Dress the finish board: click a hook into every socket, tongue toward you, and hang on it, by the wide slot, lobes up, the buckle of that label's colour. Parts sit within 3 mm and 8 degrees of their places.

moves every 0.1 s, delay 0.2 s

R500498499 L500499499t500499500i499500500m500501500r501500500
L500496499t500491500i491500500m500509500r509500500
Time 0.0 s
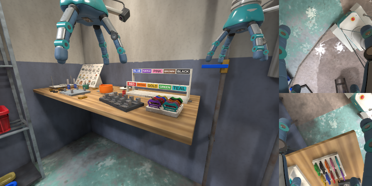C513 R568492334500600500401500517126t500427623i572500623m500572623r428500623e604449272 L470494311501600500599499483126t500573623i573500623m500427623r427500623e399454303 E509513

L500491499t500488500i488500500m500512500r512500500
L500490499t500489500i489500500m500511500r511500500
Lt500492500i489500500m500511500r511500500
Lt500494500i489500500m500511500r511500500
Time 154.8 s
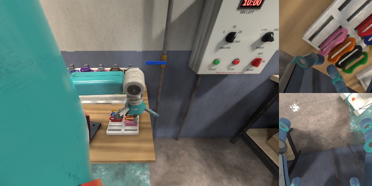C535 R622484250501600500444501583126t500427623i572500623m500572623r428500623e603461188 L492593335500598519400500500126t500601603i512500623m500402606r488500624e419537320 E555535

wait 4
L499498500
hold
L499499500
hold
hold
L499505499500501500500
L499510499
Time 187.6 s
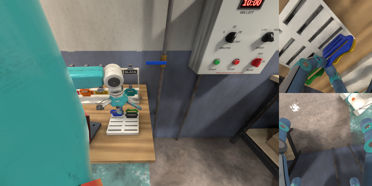C535 R622485250501600500444501583126t500427623i572500623m500572623r428500623e603461188 L473592348500598519400500500126t500601603i506500622m500402606r494500622e404531317 E555535

L475469513498500500500e480481503
L463478519498500500500e472475498
L455483523498500500500e470472495
L452485525497500500500e471472493
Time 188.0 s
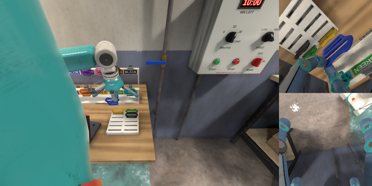C535 R622484250501600500444501583126t500427623i572500623m500572623r428500623e603461188 L467575351500598518400500500126t500601603i506500623m500402606r494500622e397524320 E555535

L452485526497500501500
L452484526497500501500
L452484526497499501500
L452485525497499501500
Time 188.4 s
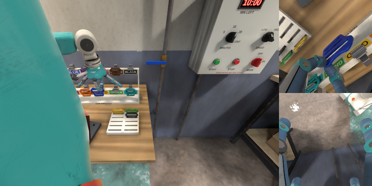C535 R622484250501600500444501583126t500427623i572500623m500572623r428500623e603461188 L447569362500599514400500500126t500601603i506500623m500402606r494500622e385511317 E555535

L452485525497500500500
L451485526498500501500
L452486526498500501500
L454487527498500501500
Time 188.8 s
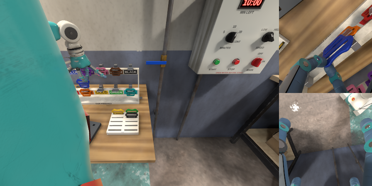C535 R622484250501600500444501583126t500427623i572500623m500572623r428500623e603461188 L426562374499600509400499499126t500601603i506500623m500402606r494500622e378501315 E555535

L460491529
L466495529499500500500
L476498524
L486500517500500501500
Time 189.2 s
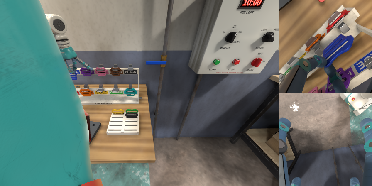C535 R622484250501600500444501583126t500427623i572500623m500572623r428500623e603461188 L407557386499600506400499499126t500601603i506500623m500402606r494500622e377496317 E555535

L494500508
hold
hold
hold
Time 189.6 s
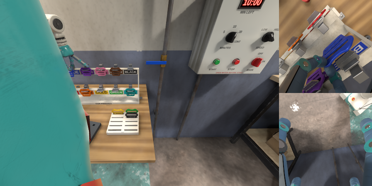C535 R622484250501600500444501583126t500427623i572500623m500572623r428500623e603461187 L400557394499600505400499500126t500601603i506500623m500402606r494500622e380495322 E555535

L499501505499500500500
L499501511497500501500
L499501513
L499501512
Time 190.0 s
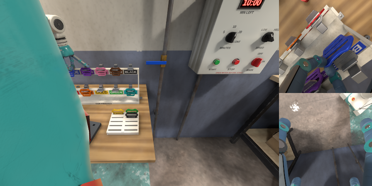C535 R622484250501600500444501583126t500427623i572500623m500572623r428500623e603461188 L400558395499600505400499500126t500601603i506500623m500402606r494500622e381495323 E555535

L499501510
L499501508
L499500505
hold
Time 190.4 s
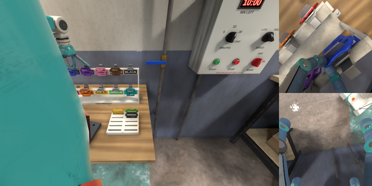C535 R622484250501600500444501583126t500427623i572500623m500572623r428500623e603461188 L399559401498600503400498500126t500601603i506500623m500402606r494500622e385495328 E555535

hold
hold
Li509500500r491500500
hold
Li509500500r491500500
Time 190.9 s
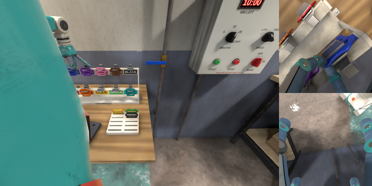C535 R622484250501600500444501583126t500427623i572500623m500572623r428500623e603461188 L399559402498600503400498500126t500601603i506500623m500402606r494500622e386495330 E555535

Lr495500501
Li500500501r500500501
Li497500501r502500501
Lr503500501
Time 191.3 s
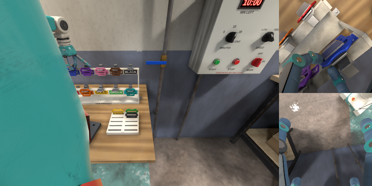C535 R622484250501600500444501583126t500427623i572500623m500572623r428500623e603461188 L399559402498600503400498500126t500601603i515500622m500402606r486500622e386495330 E555535

hold
hold
hold
L500491499
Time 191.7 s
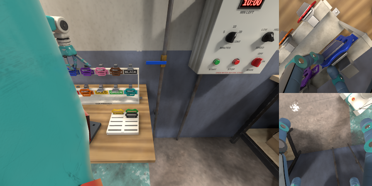C535 R622484250501600500444501583126t500427623i572500623m500572623r428500623e603461188 L399559402498600503400498500126t500601603i512500623m500402606r488500623e386495330 E555535

L500483497
L500482489
L500487477
L500493462500500499500
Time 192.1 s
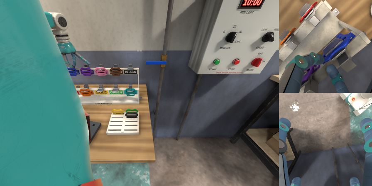C535 R622484250501600500444501583126t500427623i572500623m500572623r428500623e603461188 L399555401498600503400498500126t500601603i512500623m500402606r488500623e385494329 E555535

L502496452501500499500
L509500452502500499500
L519505457
L534511469502500500500
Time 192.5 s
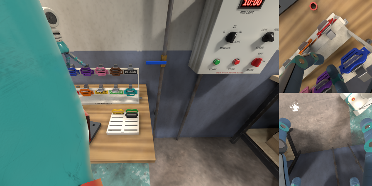C535 R622484250501600499444501583126t500427623i572500623m500572623r428500623e603461188 L400552383498600504400498500126t500601603i512500623m500402606r488500623e376492316 E555535

L545516479502500500500
L550518484502500499500e510520506
L551519485503501499500
L551519485503501499500
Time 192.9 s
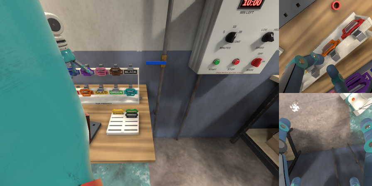C535 R622484250501600500444501583126t500427623i572500623m500572623r428500623e603461188 L416558371498600507400498499126t500601603i512500623m500402606r488500623e373496309 E555535

L551519485503500499500
L550519485503500499500
L551518485503500499500
L551518485502500499500
